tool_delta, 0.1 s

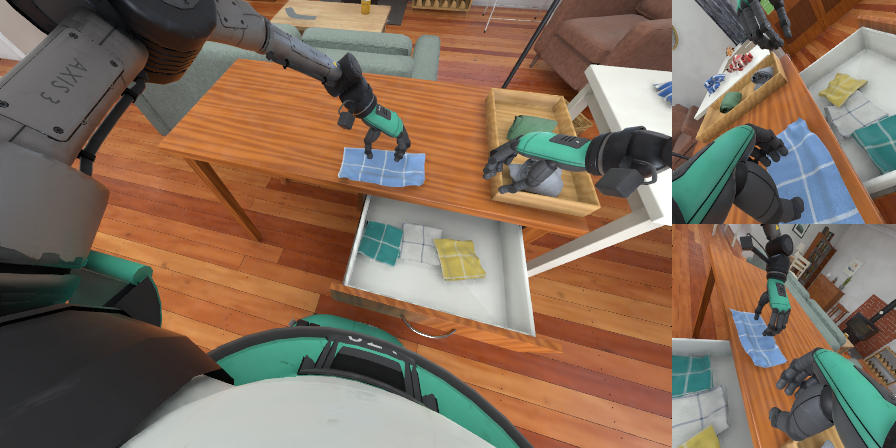R 316 365 297, -13 99 11, -51 -16 85, 24, tips 15 27 124, 21 66 125, 4 66 125, -13 67 122, -28 68 109. L 114 442 453, 4 100 1, -99 4 13, 56, tips 15 -11 124, 21 -82 125, 4 -82 125, -13 -82 122, -27 -85 109. Base. Head 15 54. Camera 1276, -3 87 48, 100 3 0

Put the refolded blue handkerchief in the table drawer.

R498492496505500495500t500500500m500501501r500500500l500500500 L499497508495502508499t500500500i500500500m500500500r500500500l500500500 B500500500
